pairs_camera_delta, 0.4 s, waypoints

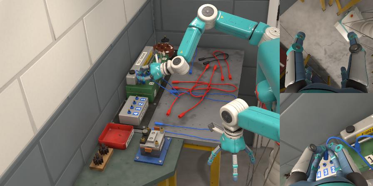R -3 -89 1728, -87 17 46, 45 67 60, 4, tips 0 -3 119, 6 0 122, 0 14 123, -13 0 123. L 312 236 1223, 9 83 56, 4 -56 83, 126, tips 0 73 123, 73 0 123, 0 -73 123, -73 0 123. Base. Camera 1881, -9 -83 -55

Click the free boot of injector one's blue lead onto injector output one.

R: position x=-11 y=+43 z=+28 rotation rx=+26.5 ry=-8.6 rz=-1.3 grip=-4 thumb thumb_x=+0 thumb_y=+13 thumb_z=-10 index index_x=-27 index_y=+0 index_z=-22 middle middle_x=+0 middle_y=-29 middle_z=-21 ring ring_x=+31 ring_y=+0 ring_z=-23 | L: position x=-1 y=+0 z=+0 rotation rx=-0.3 ry=-0.4 rz=+0.0 | base forward=+0 left=+0 turn_left=+0.0
